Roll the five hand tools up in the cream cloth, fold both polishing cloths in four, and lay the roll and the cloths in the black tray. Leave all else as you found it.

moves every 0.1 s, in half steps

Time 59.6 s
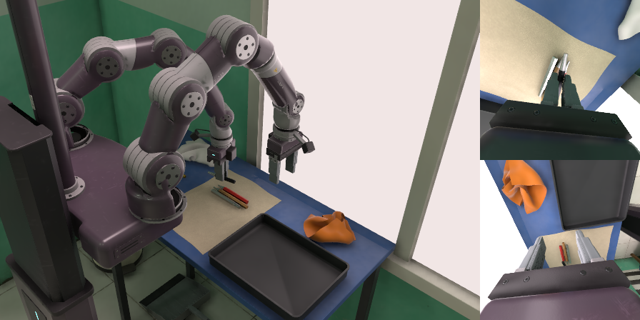C535 R533713531499600500432500427060e498604501 L490750575500600500549500587012e455634560

L511504489500532500500
L511516489502524499500
L510528487502516499500
L508532491499508498500
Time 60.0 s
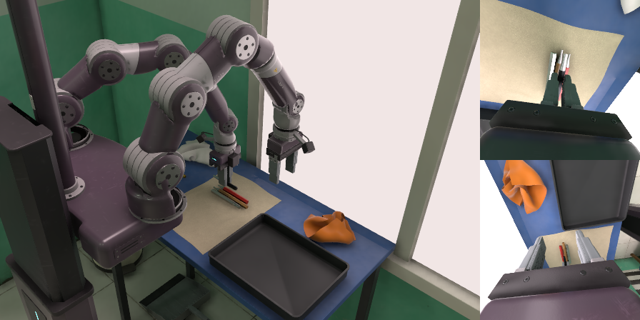C535 R533713531499600500432500427060e498604501 L493754572500600501567500574012e457638558

L502528496
L497514500
L497502500502500499500
hold
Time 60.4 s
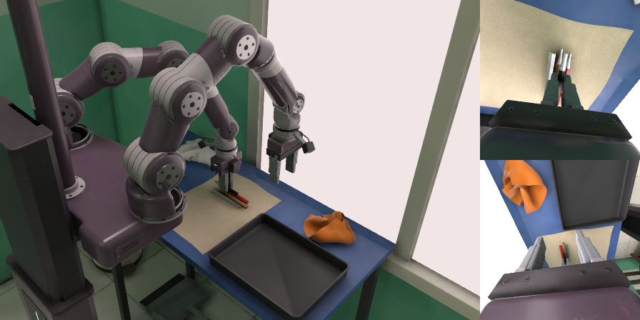C535 R533713531499600500432500427060e498604501 L494758571500600500568500573012e458642559

hold
hold
hold
L497500500
L497502500
